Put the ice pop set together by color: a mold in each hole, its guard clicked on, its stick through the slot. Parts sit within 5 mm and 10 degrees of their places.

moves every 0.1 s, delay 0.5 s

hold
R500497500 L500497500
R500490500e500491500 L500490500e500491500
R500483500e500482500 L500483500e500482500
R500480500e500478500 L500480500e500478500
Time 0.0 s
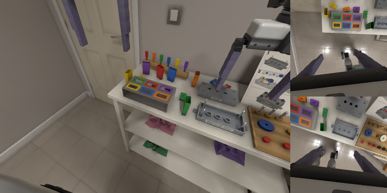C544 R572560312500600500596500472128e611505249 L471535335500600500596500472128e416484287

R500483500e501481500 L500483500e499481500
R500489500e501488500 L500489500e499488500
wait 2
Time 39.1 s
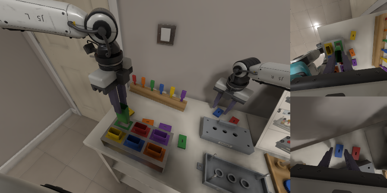C544 R599622349513598511565500424046e600534270 L478588320501600499543501590024e407505299

R500510498 L502508500
R500512498 L502511500
R500511499 L501512500e502501502
R500507500 L500508500
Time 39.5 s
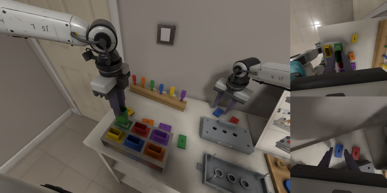C544 R599622349513598511565500424046e600534270 L477591321500600500538500592024e407506300

hold
hold
hold
L500501500
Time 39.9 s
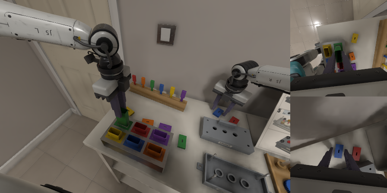C544 R599625349513598511565500424046e600535270 L477594321500600500539500592024e408507301

L499497500
L499496501
L499498501
L499505501
L499509500
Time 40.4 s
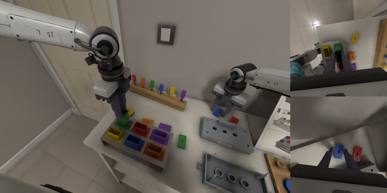C544 R599627349513598511565500424046e600536271 L477595321500600500539500592024e408507301

L500506500
L500502500
hold
hold
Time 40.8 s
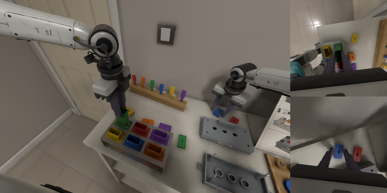C544 R599627349513598511565500424046e600536271 L477594321500600500539500592024e407507301

L500507500
L500515500
L501522500
L501525500e500517508
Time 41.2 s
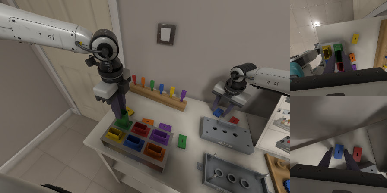C544 R599627349513598511565500424046e600536271 L477597321500600500539500592024e408508301

L500524500e499518508
L500520500
L500511500
L499505500501500500500
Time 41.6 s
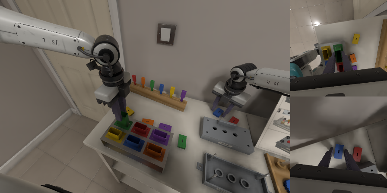C544 R599627349513598511565500424046e600536271 L477601321500600500539500592024e408509302

hold
hold
L500500501
hold
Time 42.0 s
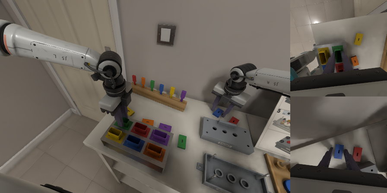C544 R599627349513598511565500424046e600537271 L477610321500600500539500592024e409515305

hold
hold
R500500500500500500476 L500501500500500500522
hold
hold
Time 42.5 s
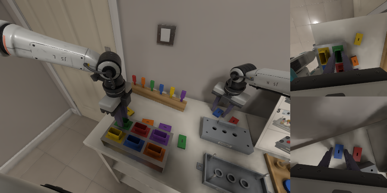C544 R599627349513598511565500424046e600537271 L477610321500600500539499592024e408515305

L500500500
hold
hold
R500499500 L500499500
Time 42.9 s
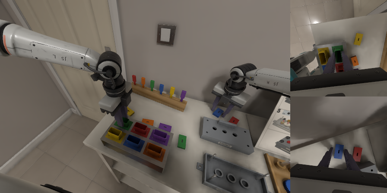C544 R599627349513598511565500424046e600537271 L477610321500600500539500592025e409515305

R500490500 L500491500
R499478500 L500480501
R490465496501491500500 L500476516499504498500
R477457489501479499500 L502479536497509496500
R463460484501472498500 L503497548496512495500
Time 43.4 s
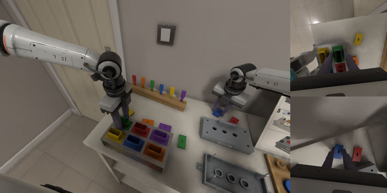C544 R599627349513598511565500424031e600537271 L477610321500600500539500592046e409515305

R453470480501471497500 L503517551496513494500e513519513
R448479477501471497500 L503536545497513494500e516525515
R446484475501471498500 L503547535498512494500e517530515
R444488475501472498500 L502544520498510495500
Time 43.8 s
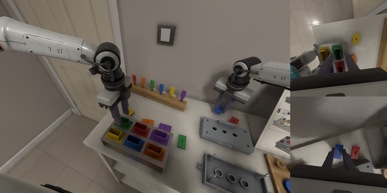C544 R597619348513598513569500427031e602531269 L477603324502600500541499591046e407514304

R443491475501472498500 L501532509499507497500
R443492474501471498500e490488503 L501518502
R443494474501471498500e488489505 L500507500501501499500
R443496474501472498500e485492508
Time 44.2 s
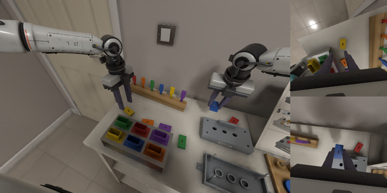C544 R579604340510597521593498462031e607519262 L478608344509599492557501582046e412522309

R443497474501472498500e483494510
R443498474501471498500e479495512
R443499473501471498500e477496513
R443500473501472498500e474498514
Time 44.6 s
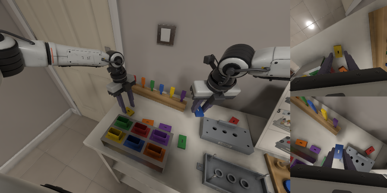C544 R557600330505597525600495499031e604513262 L479622350513598488565500576046e416531312

R443501473501472499500e470500515
R443503473501472499500
R445505474502472498500
R456507479502477498500
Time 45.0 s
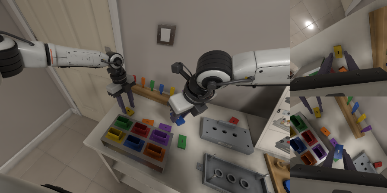C544 R529598317496596528588491546031e596510266 L479623350514598489566499575046e415531312

R470507486501484499500
R485505493500492500500
hold
R500500500500500501500
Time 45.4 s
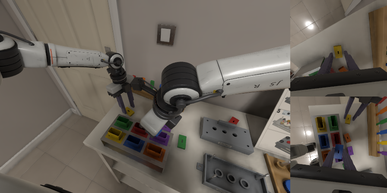C544 R505599305487596526561487578031e583510273 L479623350514598489566499575046e415531312

hold
hold
R500503500 L499504500
R500505500 L498508501500500501500
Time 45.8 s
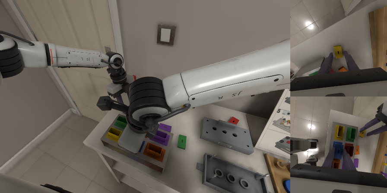C544 R491602299483596524540484590031e573512276 L479623350514598489566499575046e415531312

R499504502 L498510501
R498502505499500500500 L500510500
R499503505493500499500 L500507500
R500505502486500499500
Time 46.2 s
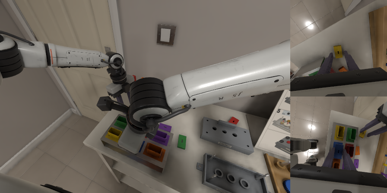C544 R491602298482595524539485591031e573512276 L479623350514598489566499575046e415531312

R500504501489500500500 L500501501
R500502500496500500500
hold
hold
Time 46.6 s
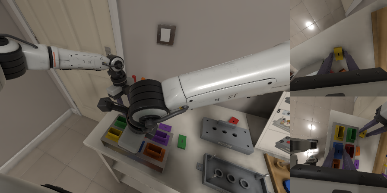C544 R490603299482596524539485591031e572513277 L478626350513599489566500575046e416533312

R501509500499500500500
R501517499498500500500
R501515499498500499500
R502514500
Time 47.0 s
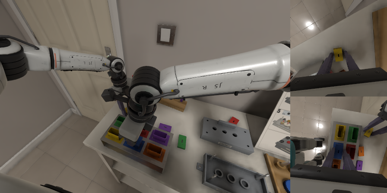C544 R490605300483598509539498592031e572518279 L478628350513599489566500575046e416533312

R502508501
R502502501
R502501501
L500499500
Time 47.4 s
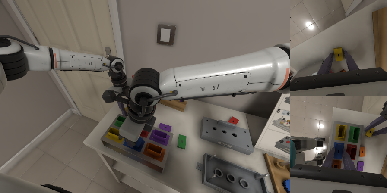C544 R490606300483598508539500592031e572520280 L478627350513599489566500575046e416533313

hold
hold
R501501500500501500515 L500500500500500500476
hold
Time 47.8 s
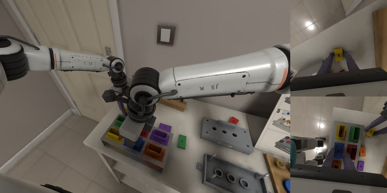C544 R490606299483598507539500592031e572520279 L478628350513599489566500575046e416533313

R501501500500500499500
hold
R500499500
R500491500
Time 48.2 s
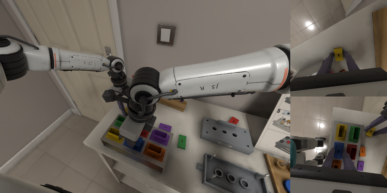C544 R490606299483598507539500592031e572520279 L478627350513599489566500575046e416533312

R503483501499502500500e502488496
R518478504496513498500
R536478506492524496500 L500497500
R546483508489529495500 L500482498499497501500
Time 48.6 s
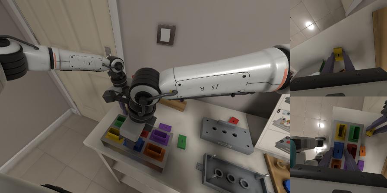C544 R490606299484598507539500592046e572520279 L478627350513599489566500575031e416533312

R549489508488530495500 L499465495498494503500
R549496508488530495500 L497453485497493504500
R550502508489530495500e521500491 L496449472497491505500e488470489
R548510508489530495500 L494456458497490505500e482471485
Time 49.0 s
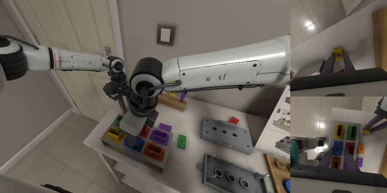C544 R494600300485599506546502589046e574516278 L478627350513599489566500575031e416533312

R545517508489530495500 L492469446496491505500e479479484
R539527507489530494500 L491485440496491505500e478486484
R532536505489530494500 L491496439496491505500e481491486
R522542503489530495500 L492503446496492504500e486496490
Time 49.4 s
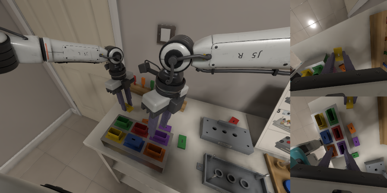C544 R514595304492599494580510559046e585514273 L478614347511599488560503580031e414527310

R514544502490528495500 L494507458497493503500e491499494
R506536500493522496500 L497506477
R502524500495514497500 L499503492
R500512500498507499500 L500501499499500500500
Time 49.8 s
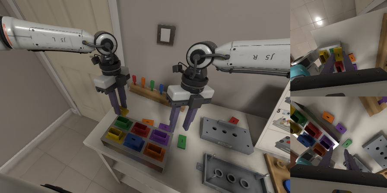C544 R534602307493598480598510515046e592517272 L475600326506599486547510587031e405517304

L500500500
hold
hold
R501504500 L500503500
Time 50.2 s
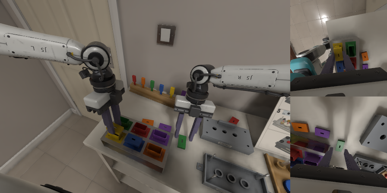C544 R540619308490594469596502474046e592528274 L472602308503599483538514591031e400515300

R502508500 L500506500
R502511500500500499500 L498505498
R501510500 L495502497501499499500
L496503499505499494500
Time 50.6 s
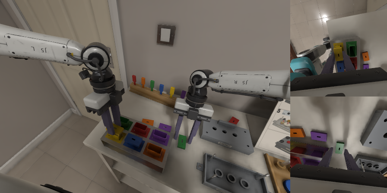C544 R540623308488594468595500467046e591530275 L472602308503598482538515591031e400516300

L499505500509500490500
R500500500 L500503500507500492500
hold
hold
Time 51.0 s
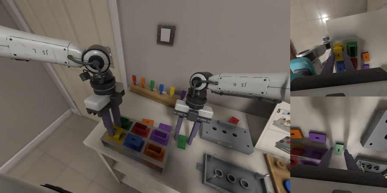C544 R541625307489594468595500468046e591532275 L472603307503598482538515591031e400516300

hold
hold
L501510500501500499500
L502518500502501498500
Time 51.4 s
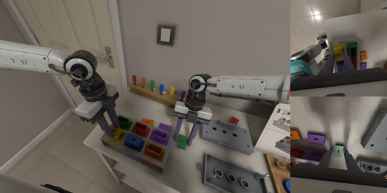C544 R541627308489594468595500468046e591533276 L471605307513599492539503592031e392520295

L500516499
L500514500500500499500
L500509500e499510501
L500504500
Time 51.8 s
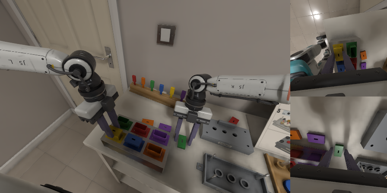C544 R541627308489594468595500468046e591533275 L471605307514599492538503592031e391520295

L500503500
hold
hold
hold
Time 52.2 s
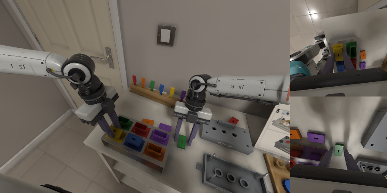C544 R541627308489594468595500468046e591533276 L472606308516599494539499592031e390521295

L500500500
hold
hold
hold
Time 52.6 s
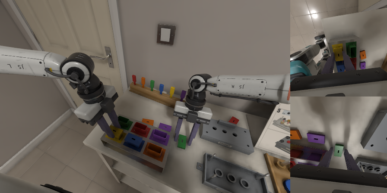C544 R541627308489594468595500468046e591533276 L472606307516599494539500592031e390523294

R500500500500500500476 L500500501500500500513
hold
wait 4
R500499500 L500499500
R500482500 L500482499
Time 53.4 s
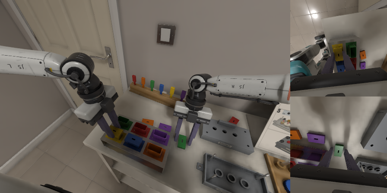C544 R541627307489594468595500468046e591532275 L472606307516599493539500592031e390523294

R499459500 L499460500
R494448501499511500500 L489456514501507502500
R486450502497525500500e504474492 L477465532502517503500
R473459505495532501500e498478495 L469477546503521503500
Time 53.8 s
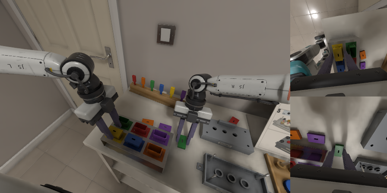C544 R541627307489594468595500468031e591532275 L472606307516599493539500592044e390523294

R461467508495534501500 L464487552504522504500
R453477510496534500500 L462493553504522504500e503499503
R449487511496534500500 L462496554504522504500e506498505
R447495511496534501500 L462498555504522505500e509498508
